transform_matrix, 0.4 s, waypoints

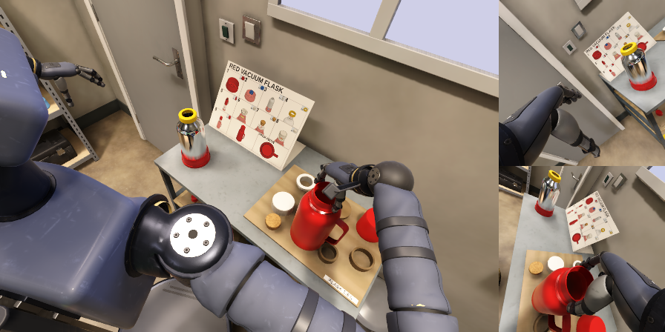R 346 -458 258, 0 0 -100, 88 47 0, 78, tips 15 2 125, 23 95 127, 6 94 125, -10 40 66, -21 40 59. L 529 361 291, 21 -15 -97, -79 55 -26, 96, tips 15 12 123, 21 -106 124, 4 -106 125, -13 -107 122, -28 -104 102. Camera -62 -322 817, 62 12 -78, 23 -97 3
right matrix: -0.467 0.884 0.000 0.346 0.884 0.467 0.004 -0.458 0.003 0.002 -1.000 0.258; gripper: 0.078; thumb: 0.015 0.002 0.125; index: 0.023 0.095 0.127; middle: 0.006 0.094 0.125; ring: -0.010 0.040 0.066; little: -0.021 0.040 0.059
left matrix: -0.571 -0.793 0.213 0.529 -0.821 0.552 -0.146 0.361 -0.001 -0.258 -0.966 0.291; gripper: 0.096; thumb: 0.015 0.012 0.123; index: 0.021 -0.106 0.124; middle: 0.004 -0.106 0.125; ring: -0.013 -0.107 0.122; little: -0.028 -0.104 0.102

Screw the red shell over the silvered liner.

right matrix: -0.470 0.883 0.001 0.347 0.883 0.470 0.002 -0.457 0.001 0.002 -1.000 0.257; gripper: 0.079; thumb: 0.015 0.001 0.125; index: 0.024 0.103 0.125; middle: 0.006 0.087 0.125; ring: -0.010 0.040 0.065; little: -0.021 0.039 0.059
left matrix: -0.569 -0.794 0.212 0.529 -0.822 0.551 -0.145 0.362 -0.002 -0.257 -0.966 0.291
